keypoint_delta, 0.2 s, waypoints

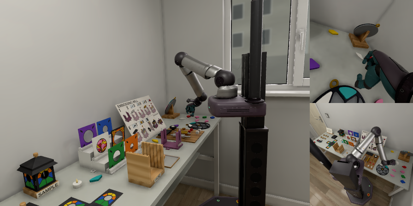R 269 418 1635, -15 97 17, -34 -21 91, 23, tips 16 20 107, 17 73 107, 6 44 74, -10 40 66, -21 39 59. Base. Camera 485, -1 18 98, 100 6 0

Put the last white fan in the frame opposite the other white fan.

R457501596505500501521504497t500500501i500500501m500500500r500500500l500500500 B500499500
